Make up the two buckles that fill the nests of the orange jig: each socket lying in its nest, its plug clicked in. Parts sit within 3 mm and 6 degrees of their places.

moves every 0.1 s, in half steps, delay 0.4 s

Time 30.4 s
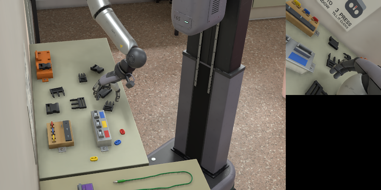C537 R476751586499600500402499518054t512506604i520573605m505573606r492534555e463670635

R503526499t500504500i500495500m500495500
Rt500504500i500496500m501495500
Rt500504500i500496500m501496500
R500502500i500496500m500495500
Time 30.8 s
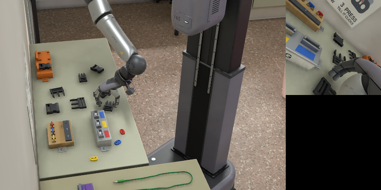C537 R476758585499600500402499518041t512512604i520566605m505567605r492534555e464674633

Rt500504500i500496500m500495500
Rt501500500i500501500m499500500
Rt501507499i500498499m500499499r500500499
Rt502514498i499495499m500496498r500500497
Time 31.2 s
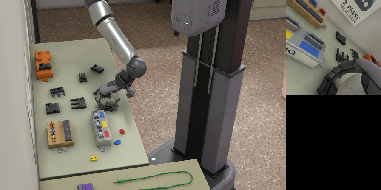C537 R477760585499600500402499518033t512515604i520561605m506561605r492534555e464676633

Rt502519497i499492499m500493498
Rr500500498
Rt502518496i499491498m500492498r500500498
R497494505500496500500m500491498r500500498
R493480510500490500500r500500498
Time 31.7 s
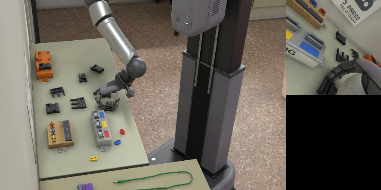C537 R477760585499600500402499518030t512516604i520559605m505559605r492534553e464676633

R484468521500480500500r500500498
R478460534500470500500
R471462545499460502500t501518496r500501498
R467468550500454500500
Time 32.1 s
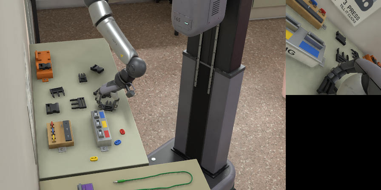C537 R476760586499600500401499517029t513517604i520559605m506559605r492534551e464676633

R465476554502452501500e469466592
R464480553502450501500r500501499e474468595
R465484554500450500500e479474603
R464486553500450500500
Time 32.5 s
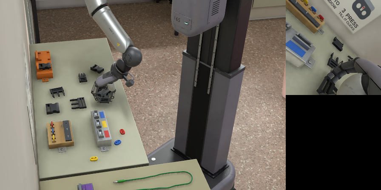C537 R472754591499600499400499499029t512517604i520559605m506559605r492535549e460669640

R465490554500452500500
R465492554500452500500
R466492552500450500500
R465494551500450500500
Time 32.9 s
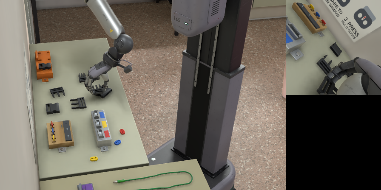C537 R466751600499600500404499471029t512517604i520559605m506559605r492536548e456663656

R465494551500450500500
R464496553500450500500
R464496553500450500500
R464498553500450500500
